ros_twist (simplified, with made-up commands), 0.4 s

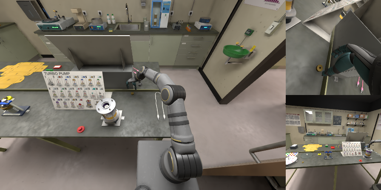R 595 255 100, 1 5 -100, 32 95 5, 57, tips 13 4 106, 20 72 105, 5 73 105. Base. Head 0 50. Camera 17 159 687, 64 0 -77, 0 -100 0

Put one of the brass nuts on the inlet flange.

twist: {linear: {x: 0.011, y: 0.006, z: -0.056}, angular: {x: 0.00, y: -0.01, z: 0.00}}
gripper: {position: 0.041}
thumb: {thumb_x: 0.000, thumb_y: 0.017, thumb_z: 0.000}
index: {index_x: 0.000, index_y: -0.012, index_z: -0.003}
middle: {middle_x: 0.000, middle_y: -0.011, middle_z: -0.002}
cmd_vel: {linear: {x: 0.000, y: 0.000}, angular: {z: 0.000}}
head: {pan: 0.00, tilt: 0.00}
